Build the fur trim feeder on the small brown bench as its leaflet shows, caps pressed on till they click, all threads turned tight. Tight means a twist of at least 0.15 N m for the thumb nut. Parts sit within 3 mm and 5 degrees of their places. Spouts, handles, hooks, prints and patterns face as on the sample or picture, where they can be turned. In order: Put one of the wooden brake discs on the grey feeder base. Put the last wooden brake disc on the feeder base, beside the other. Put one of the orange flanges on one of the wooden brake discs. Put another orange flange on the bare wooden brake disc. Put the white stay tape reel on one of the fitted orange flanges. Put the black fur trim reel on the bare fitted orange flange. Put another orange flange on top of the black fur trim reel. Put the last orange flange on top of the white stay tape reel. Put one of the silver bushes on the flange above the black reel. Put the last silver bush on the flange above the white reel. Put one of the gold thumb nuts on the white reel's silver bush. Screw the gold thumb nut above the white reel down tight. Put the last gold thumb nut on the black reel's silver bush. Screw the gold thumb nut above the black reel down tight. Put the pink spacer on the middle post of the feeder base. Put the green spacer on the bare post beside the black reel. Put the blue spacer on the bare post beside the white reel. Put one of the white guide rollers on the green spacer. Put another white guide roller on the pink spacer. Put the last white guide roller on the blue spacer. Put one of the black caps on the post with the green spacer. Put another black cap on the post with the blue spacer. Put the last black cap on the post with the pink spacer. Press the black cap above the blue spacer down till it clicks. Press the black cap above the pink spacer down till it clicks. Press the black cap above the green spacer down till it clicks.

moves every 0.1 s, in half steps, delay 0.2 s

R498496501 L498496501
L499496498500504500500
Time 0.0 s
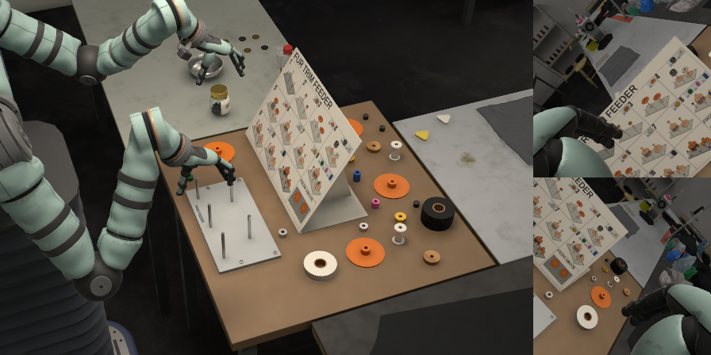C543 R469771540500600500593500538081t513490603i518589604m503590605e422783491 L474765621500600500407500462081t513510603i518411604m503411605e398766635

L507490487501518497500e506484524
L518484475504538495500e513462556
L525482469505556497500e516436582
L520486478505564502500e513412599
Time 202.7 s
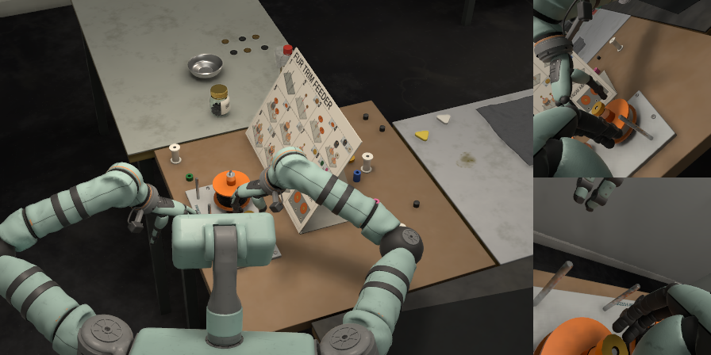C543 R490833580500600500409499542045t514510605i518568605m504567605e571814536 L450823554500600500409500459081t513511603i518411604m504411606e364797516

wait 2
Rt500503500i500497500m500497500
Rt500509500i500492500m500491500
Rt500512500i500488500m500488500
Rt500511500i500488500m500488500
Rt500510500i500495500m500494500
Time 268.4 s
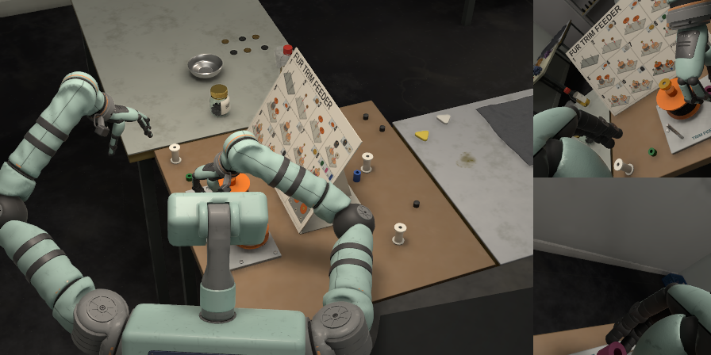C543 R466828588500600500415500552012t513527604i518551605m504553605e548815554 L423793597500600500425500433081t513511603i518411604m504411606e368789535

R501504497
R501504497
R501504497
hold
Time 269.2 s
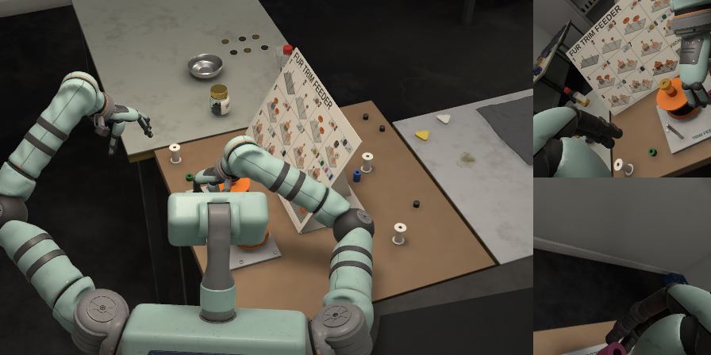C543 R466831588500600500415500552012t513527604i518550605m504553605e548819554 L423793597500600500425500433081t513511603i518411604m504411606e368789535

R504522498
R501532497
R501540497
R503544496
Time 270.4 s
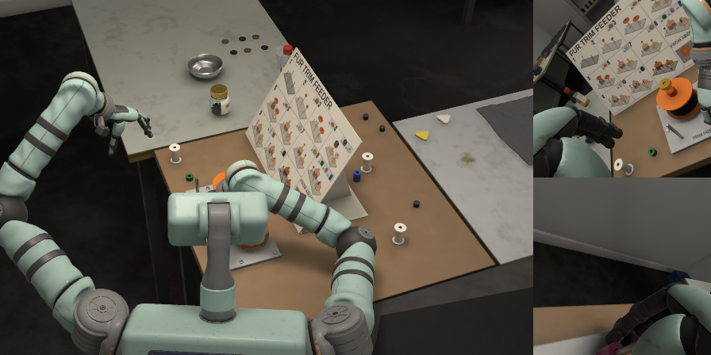C543 R466849588500600500415500552012t513527604i518550605m504553605e550831552 L423793597500600500425500433081t513511603i518411604m504411606e368789535

Rt500501500i500499500m500499500
Rt500499500i500501500m500501500
Rt500498500i500502500m500502500
Rt500498500i500503500m500503500
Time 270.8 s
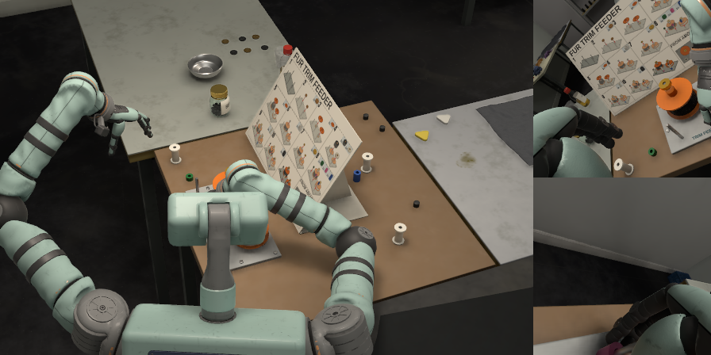C543 R466849588500600500414500552014t513526605i518551605m503553605e550831552 L423793597500600500425500433081t513511603i518411604m504411606e368789535

R503492496t500497500i500503500m500503500
R503474496t500492500i500509500m500508500
R501450497t500489500i500512500m500511500
R501424497500502500500m500508501
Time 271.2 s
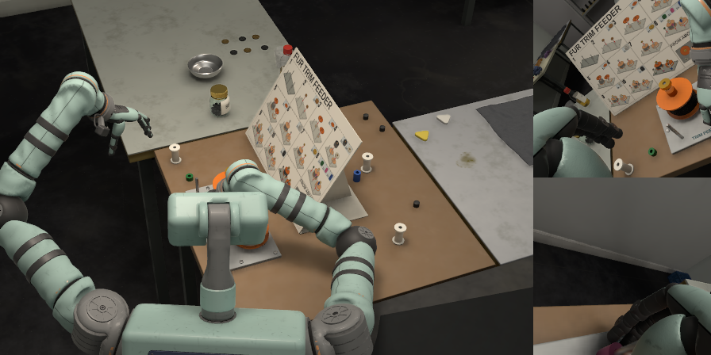C543 R466848588500600500414500552020t513523605i518554605m503556605e550830552 L423793597500600499425500433081t513511603i518411604m504411606e368789535

R502404499500506500500
R512400510500514500500
R523408522500520500500i499501500
R537426541500528500500
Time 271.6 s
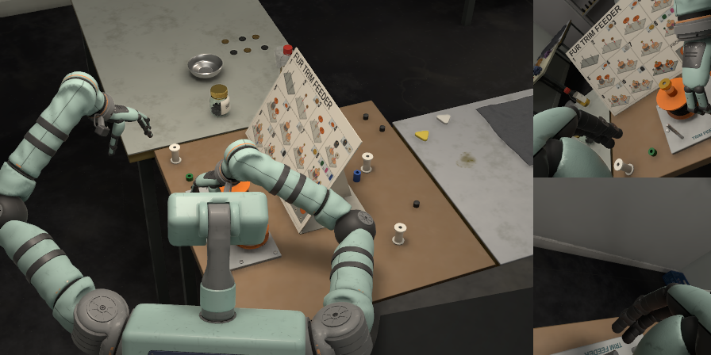C543 R466831589500600500416500554039t513513605i518565605m503566606e549820554 L423793597500600500425500433081t513511603i518411604m504411606e368789535

R551446559499534498500e501466497
R557468574500536500500
R555486584502536499500
R554500591502532499500
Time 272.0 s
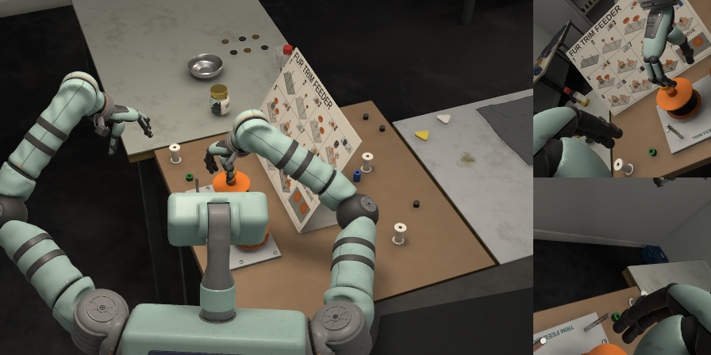C543 R475817600501600499430501572040t513513605i517566605m503566606e549807554 L423793597500600500425500433081t513511603i518411604m504411606e368789535

R552508590503526501500
R546512580504520500500
R540512565504514500500
R529508546502510499500
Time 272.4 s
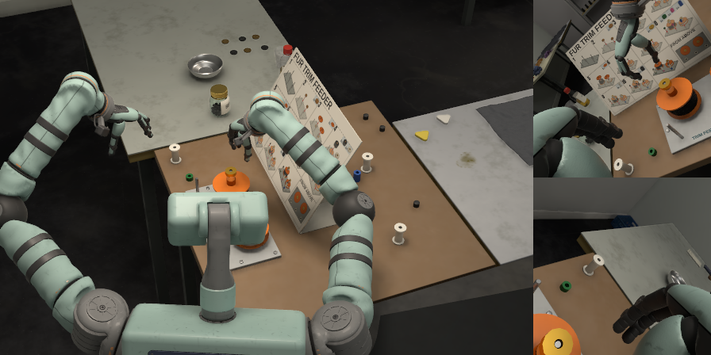C543 R486817619500600499448501585040t513513605i517566605m503566606e547805554 L423793597500600500425500433081t513511603i518411604m504411606e368789535

R518506531502506499500
R510502515
hold
hold
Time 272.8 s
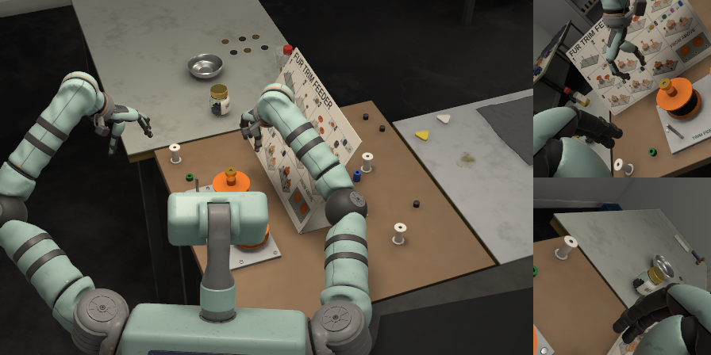C543 R491819629500600499453501588040t513513605i517566605m503566606e543804554 L423793597500600500425500433081t513511603i518411604m504411606e368789535

hold
R503498496500502500500
hold
B499497510
B496493527
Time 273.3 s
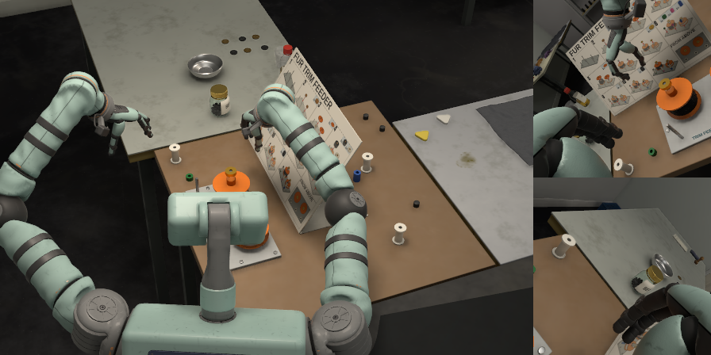C543 R492820630500600500454500589040t513513605i517566605m503566606e543804554 L423793597500600500425500433081t513511603i518411604m504411606e368789535

B494489543
B492486554
B491484560
B492484558
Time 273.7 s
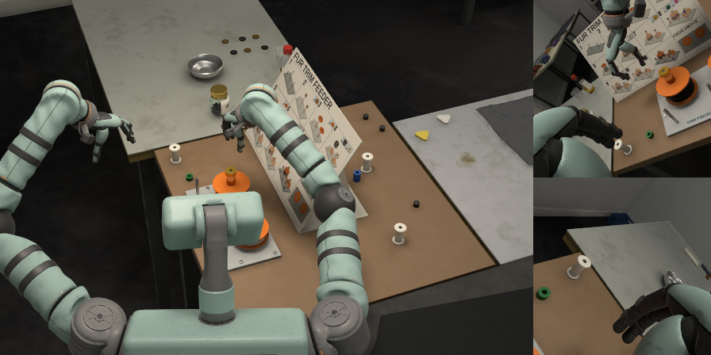C543 R477820628500600500446500584040t513513605i517566605m503566606e537804558 L412793590500600500432500427081t513511603i518411604m504411606e364789525

B494487549
B495491535
B497496517
hold
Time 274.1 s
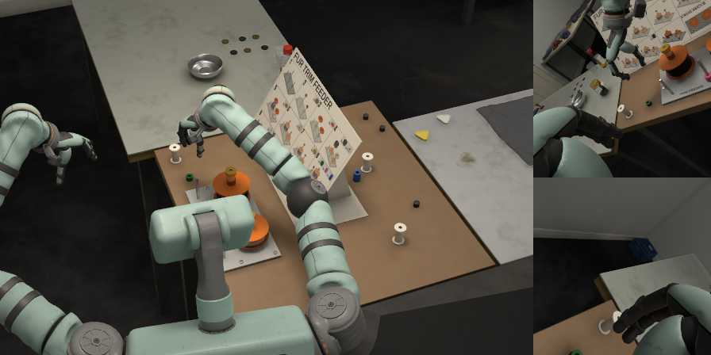C543 R453819622500600500433500574040t513513605i517566605m503566606e523804563 L396793574500600500445500417081t513511603i518411604m504411606e358789501

hold
hold
hold
hold
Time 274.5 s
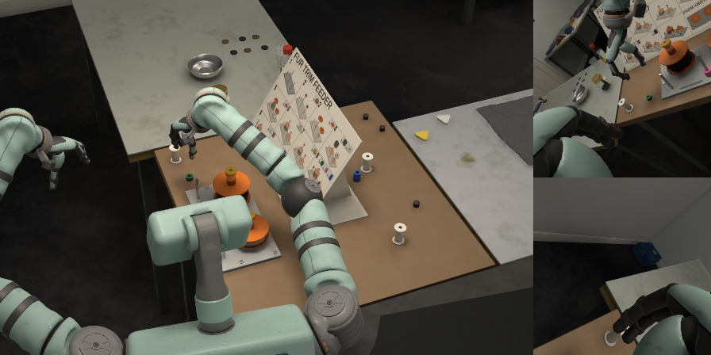C543 R450820622501600500432500573040t513513605i517566605m503566606e520804563 L394793572500600499446500416081t513511603i518411604m504411606e357789497

hold
R503496496
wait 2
R503512505500502500500
R503528514500504500500
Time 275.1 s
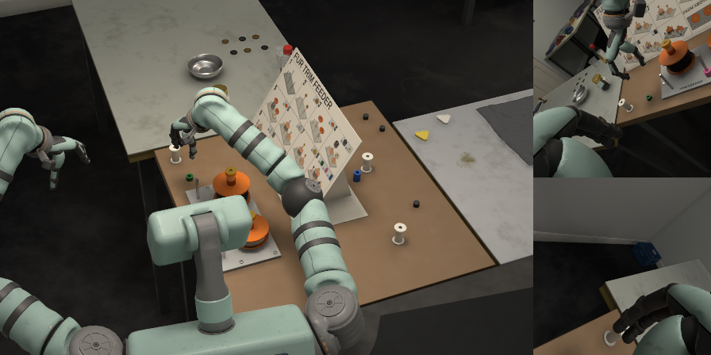C543 R451819622500600500432500573040t513513605i517566605m503566606e520804563 L394793572500600500446500416081t513511603i518411604m504411606e357789497

R501546524501510502500
R500560534501514502500
R501568536500516500500
R501566536502514499500
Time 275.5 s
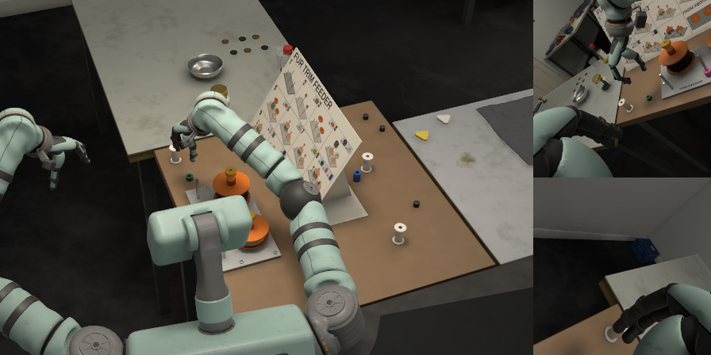C543 R450828626500600500436500577040t513513605i517566605m503566606e518808563 L394793572500600500446500416081t513511603i518411604m504411606e357789497

R501560524503510501500
R502552512501508502500
R505538504
R504526498
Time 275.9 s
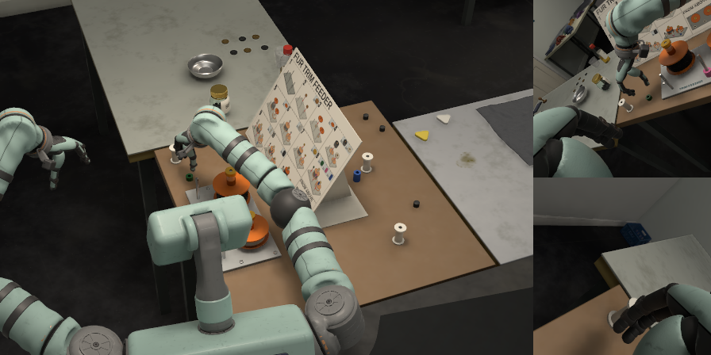C543 R450841633500600500442500582040t513513605i517566605m503566606e514812562 L394793572500600500446500416081t513511603i518411604m504411606e357789497

R502510495
R502500495
hold
hold
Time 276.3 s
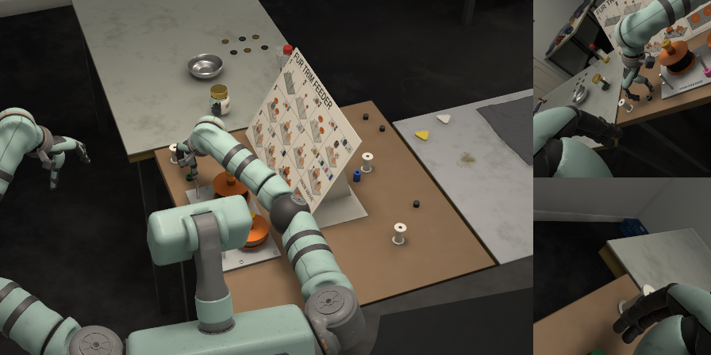C543 R450847634500600500444500583040t513513605i517566605m503566606e514815562 L394793572500600500446500416081t513511603i518411604m504411606e357789497

hold
hold
R503496494
hold
R503496494
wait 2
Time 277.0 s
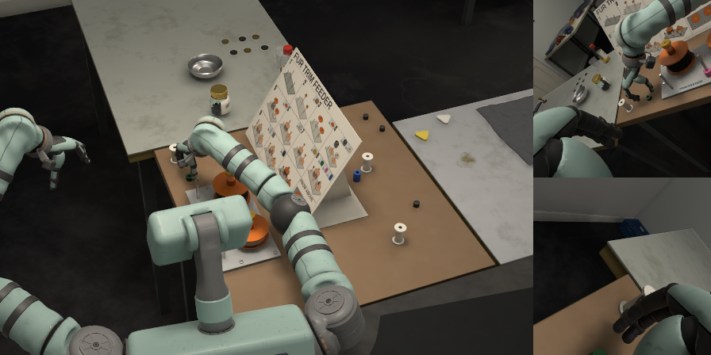C543 R450847634500600500444500583040t513513605i517566605m503566606e514816562 L394793572500600500446500416081t513511603i518411604m504411606e357789497

R504506495t500503500i500497500m500496500
R505514497t500509500i500492500m500491500
R505518497t500512500i500488500m500487500
R505518497t500512500i500488500m500487500
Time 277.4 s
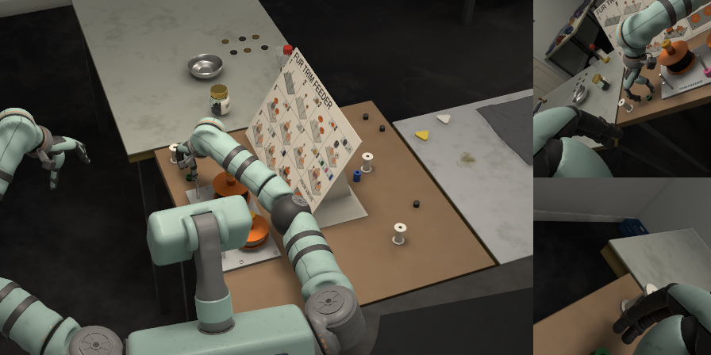C543 R450849634500600500444500583037t513514605i517564605m503564606e514816562 L394793572500600500446500416081t513511603i518411604m504411606e357789497

R504512495t500511500i500489500m500494500
R503506494t500504500i500495500m500494499
R504502495t500502499i500499499m500498499
Rt500506497i500496498m500497498
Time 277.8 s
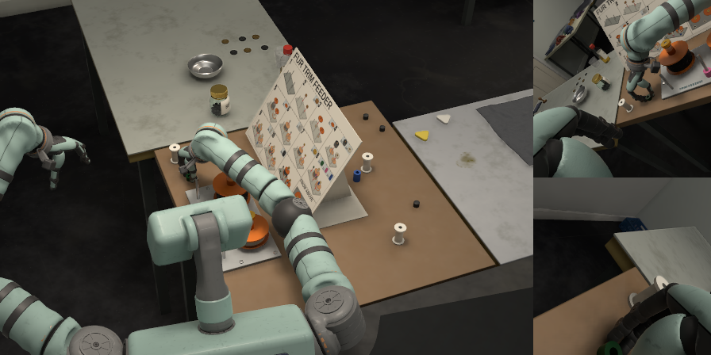C543 R450852634500600500444500583014t513526605i517552606m503552606e515819562 L394793572500600500446500416081t513511603i518411604m504411606e357789497

Rt501512496i500494497m500496498
Rt501513496i500493498
hold
hold
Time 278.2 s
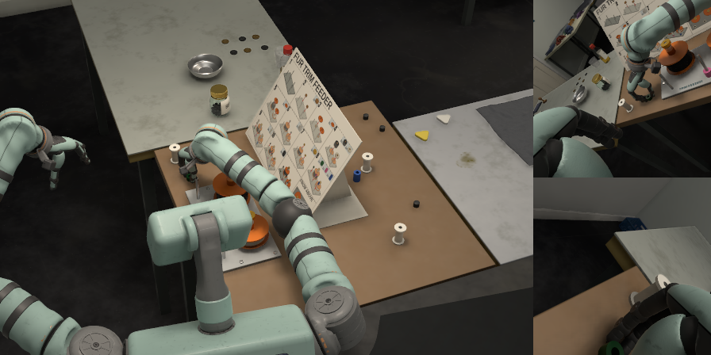C543 R450853634500600500444500583012t513526604i518551605m503550605e515819562 L394793572500600500446500416081t513511603i518411604m504411606e357789497

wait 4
R503494496
R503490496
R503474496
R503458494
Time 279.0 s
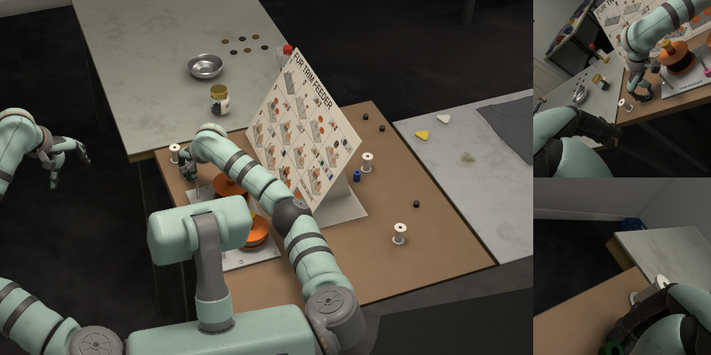C543 R450853634500600500444500583012t513527604i518551605m503550605e515819562 L394793572500600500446500416081t513511603i518411604m504411606e357789497

R508442480500502500500
R512430467502504499500
R518424452500506500500e539476509
R521426441498508501500e542474507
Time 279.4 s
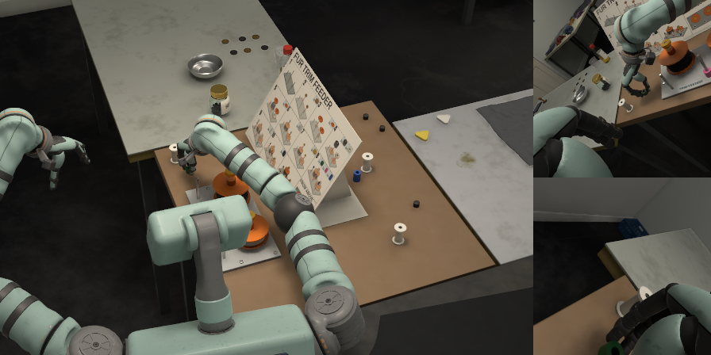C543 R451843632500600500445500584012t513527604i518551605m503550605e516816563 L394793572500600500446500416081t513511603i518411604m504411606e357789497

R522432439500508500500e539478505
R520438442
R517452451497502499500
R515468460497502499500
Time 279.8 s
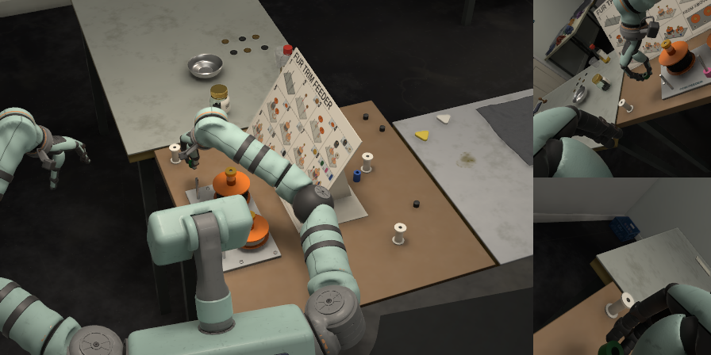C543 R455828620500600501450499586012t513527604i518551605m503550605e526811564 L394793572500600500446500416081t513511603i518411604m504411606e357788497

R509498475
R505522488
R504530495
R503524496
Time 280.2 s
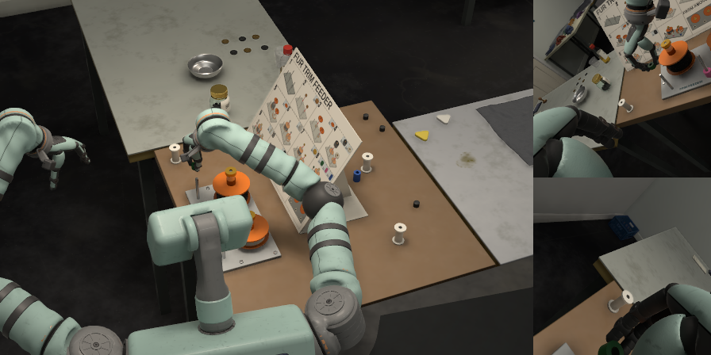C543 R457825613500600501450500587012t513527604i518551605m503550605e532808565 L394793572500600500446500416081t513511603i518411604m504411606e357789497

R503512496
hold
Rt500511497i499492498
R502498499
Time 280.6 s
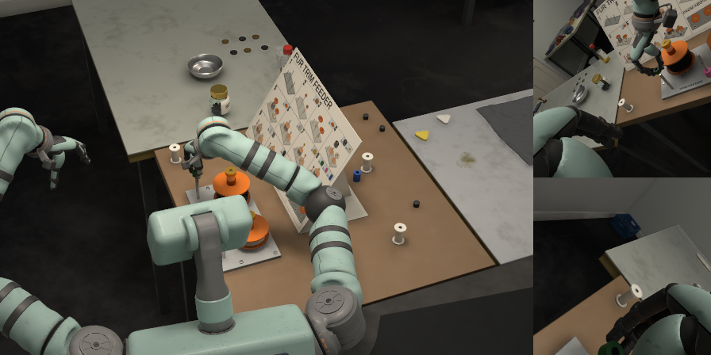C543 R457830613500600500450500587012t513527604i518551605m503550605e533812565 L394793572500600500446500416081t513511603i518411604m504411606e357789497

hold
R501502502
R502506504
R503508501
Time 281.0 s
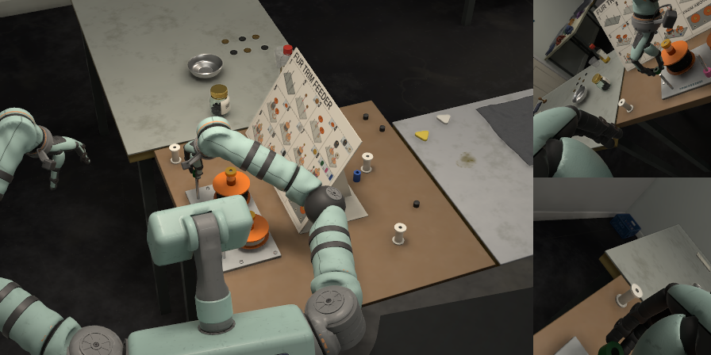C543 R457830613500600500450500587012t513526604i518551606m503550605e533812565 L394793572500600500446500416081t513511603i518411604m504411606e357789497

R502508499
R501506497
R503504496
R504502498
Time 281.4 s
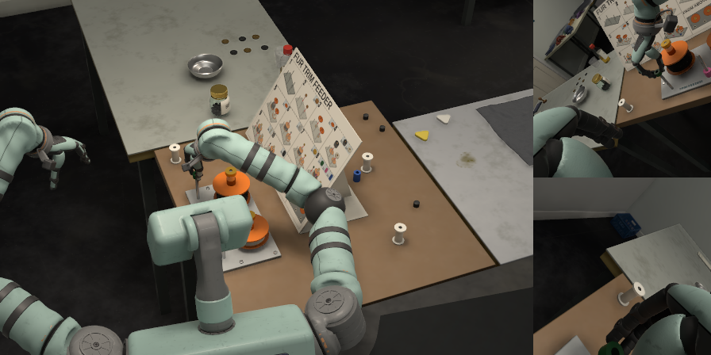C543 R457832614500600500450500587012t513526604i518551606m503550605e533813565 L394793572500600500446500416081t513511603i518411604m504411606e357789497

R504502498
R501504497
R501506497
hold
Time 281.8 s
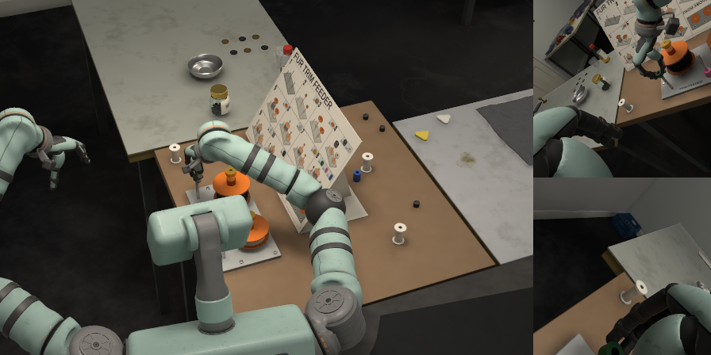C543 R457834614500600500450500587012t513526604i518551606m503550605e533814565 L394793572500600500446500416081t513511603i518411604m504411606e357789497

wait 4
R502498499
hold
R502496499t502512496i499492497
hold
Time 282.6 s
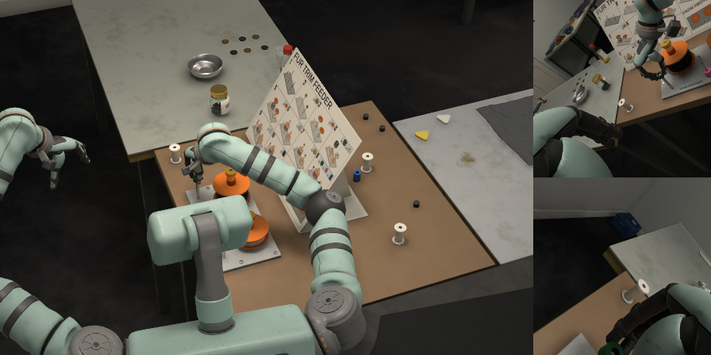C543 R457835614500600500450500587012t513526604i518551605m503550605e533815565 L394793572500600500446500416081t513511603i518411604m504411606e357789497

hold
R501506497t501508498i500496498m501498500
R503518496
R503532496i500495498
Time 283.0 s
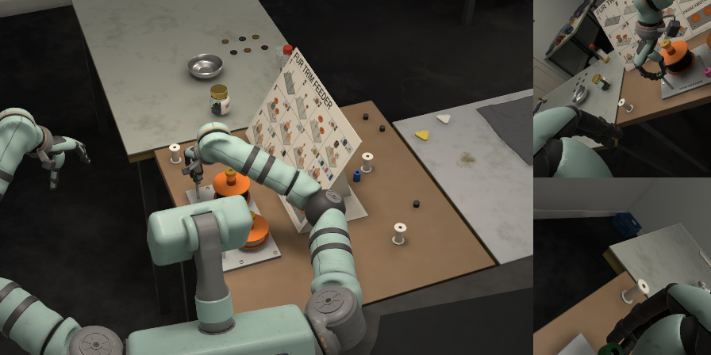C543 R457835614500600500450500587012t513526604i517551605m503550605e533815565 L394793572500600500446500416081t513511603i518411604m504411606e357789497

R502542499
R501546497
R501544497
R502534499
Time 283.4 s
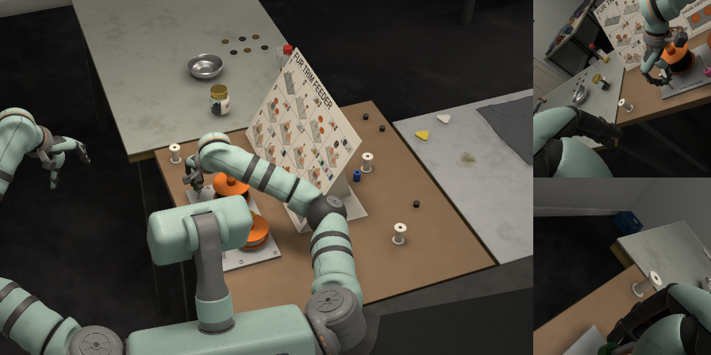C543 R457843614500600500450500587013t513526604i517551605m504550606e534819565 L394793572500600499446500416081t513511603i518411604m504411606e357789497

R504520498
R503508496t501510497
R501500497
Ri500494498
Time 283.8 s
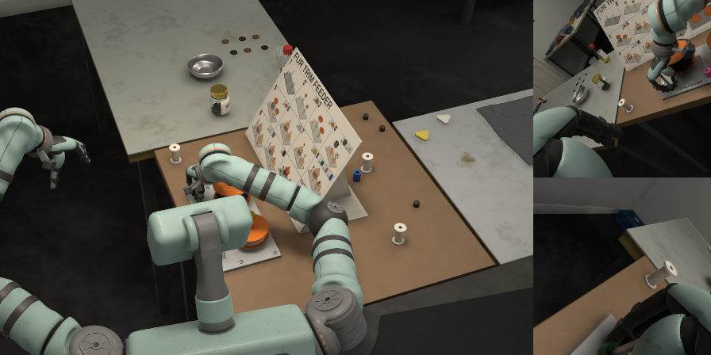C543 R457850614500600500450500587013t513526604i517551605m504550606e535823564 L394793572500600500446500416081t513511603i518411604m504411606e357789497

Rm500497499
Rt500508498i500495499m500498499
Rt500503500i500499500m500499500
Rt500499500i500501500m500501500
Rt500499500i500501500m500502500
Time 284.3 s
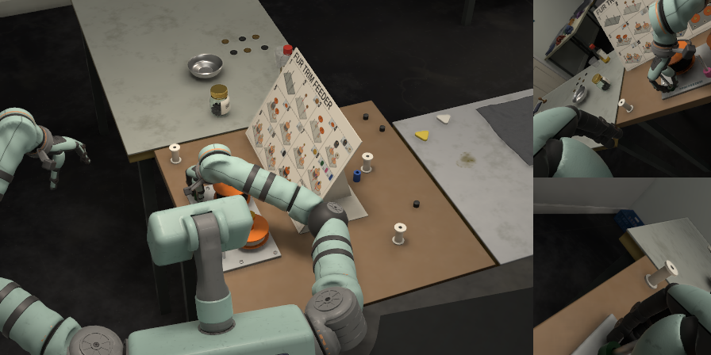C543 R457850614500600500450500587012t513526604i517551605m504550606e535824564 L394793572500600500446500416081t513511603i518411604m504411606e357789497

Rt500498500i500502500m500503500
Rt500498500i500503500m500503500
R502494499t500494500i500506500m500508500
R504478498t500488499i500511500m500515499
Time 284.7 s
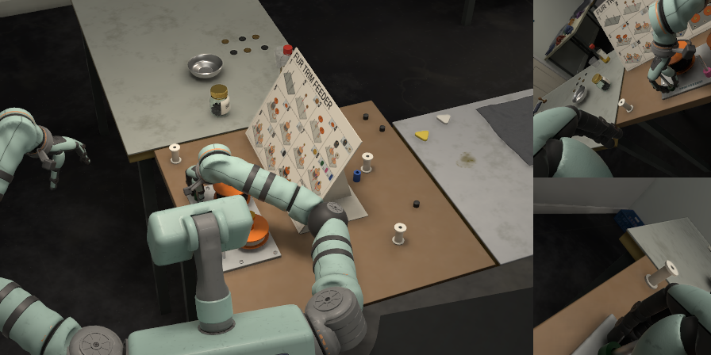C543 R457850614500600500450500587017t513523605i518553605m504553606e535824564 L394793572500600500446500416081t513511603i518411604m504411606e357789497

R503454496i500511500
R501424497t500494500m500507500
R501402497
R503392496500498500500
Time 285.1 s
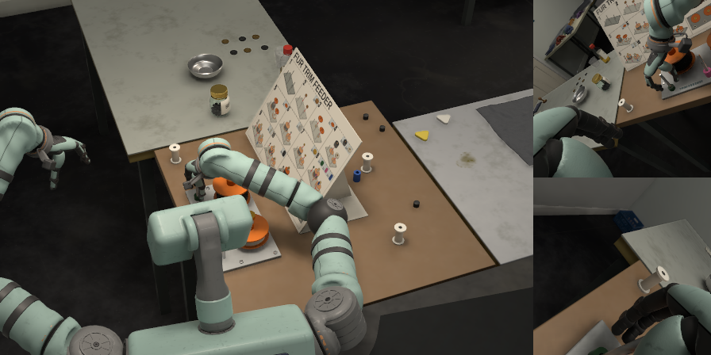C543 R457841614500600500450500587041t513513604i518565605m504567605e534819565 L394793572500600500446500416081t513511603i518411604m504411606e357789497

R505390497
R514390497500498500500
R530394498500498500500
R557410497
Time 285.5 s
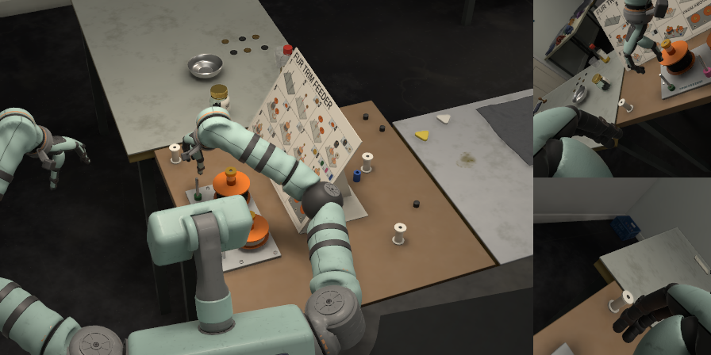C543 R457821614500600500449500586042t513512605i518566605m504567605e531808565 L394793572500600500446500416081t513511603i518411604m504411606e357789497

R580426499498498501500
R594440498497498499500
R601448499496500497500
R600450502
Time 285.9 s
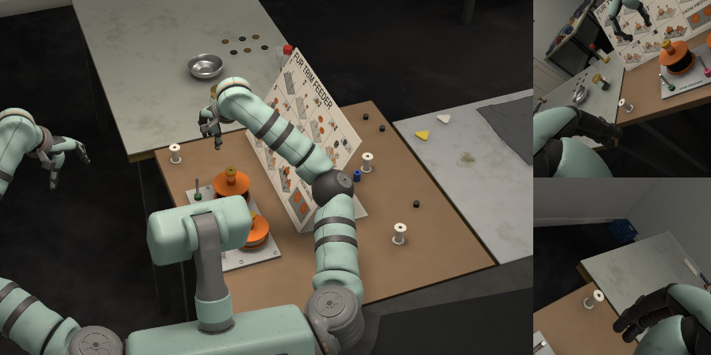C543 R471803614500600499448501585042t513512605i518566605m504567605e536798563 L394793572500600500446500416081t513511603i518411604m504411606e357789497

R599450505496502497500
R599448507496500497500
R598446510
R596444511499498498500
